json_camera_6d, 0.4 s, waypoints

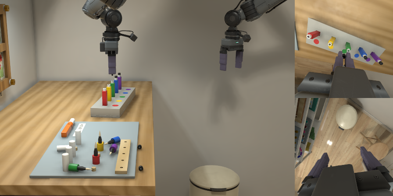R 366 -138 1754, -1 97 25, 77 -15 62, 94. L -140 -109 1603, 0 97 25, -6 -25 97, 11. Base. Camera 437, 0 -97 -25
{"right": {"position": [0.366, -0.138, 1.754], "rotation": [-0.641, -0.194, 0.742, 0.767, -0.153, 0.623], "gripper": 0.094}, "left": {"position": [-0.140, -0.109, 1.603], "rotation": [-0.998, 0.012, -0.056, -0.057, -0.246, 0.968], "gripper": 0.011}, "base": [0.000, 0.000, 0.000]}

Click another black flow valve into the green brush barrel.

{"right": {"position": [0.366, -0.138, 1.753], "rotation": [-0.641, -0.193, 0.743, 0.767, -0.152, 0.623], "gripper": 0.094}, "left": {"position": [-0.142, -0.098, 1.623], "rotation": [-0.992, 0.029, -0.123, -0.126, -0.245, 0.961], "gripper": 0.000}, "base": [0.000, 0.000, 0.000]}
